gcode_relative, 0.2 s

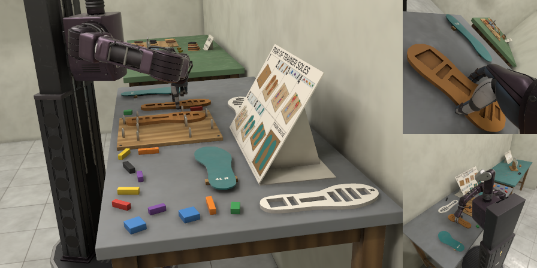R 287 103 14, 0 0 -100, -35 94 0, 59, tips 13 3 106, 19 75 106, 6 75 105, -8 34 50, -18 33 45. Base. Camera 762 -1521 502, -22 91 -34, 98 21 -5

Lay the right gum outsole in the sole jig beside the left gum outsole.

G91 G1 X1.2 Y-3.0 Z28.8 A0.0 B0.0 C0.0 S44.3
M100 (little) -0.2 0.0 -1.5
